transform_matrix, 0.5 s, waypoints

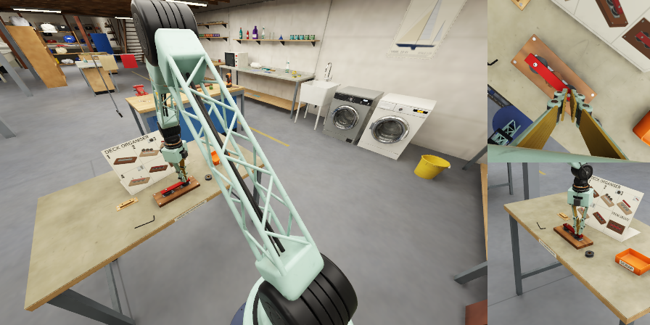R 841 -66 76, 1 1 -100, 58 -81 0, 8. Base. Camera 44 152 769, 59 -53 -61, -67 -74 0
matrix: 0.814 0.581 0.005 0.841 0.581 -0.814 0.008 -0.066 0.009 -0.003 -1.000 0.076; gripper: 0.008
base: 0.000 0.000 0.000

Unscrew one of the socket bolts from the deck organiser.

matrix: 0.146 0.989 -0.003 0.841 0.989 -0.146 0.004 -0.066 0.003 -0.003 -1.000 0.077; gripper: 0.000
